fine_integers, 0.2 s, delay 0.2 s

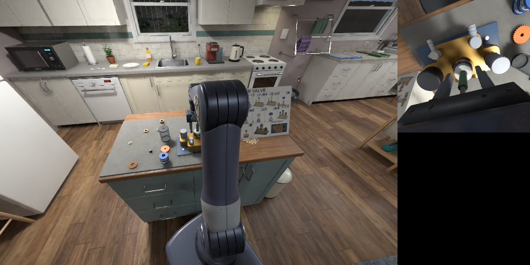R 490 -175 1019, 0 0 -100, 39 92 0, 56. Base. Camera 12 109 1499, 63 -39 -67, -52 -85 0
49042,-17543,101935,6201,30768,-2,5594,0,0,0

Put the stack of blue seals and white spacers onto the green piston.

48914,-17489,106519,6198,30762,4,5594,-1,0,0
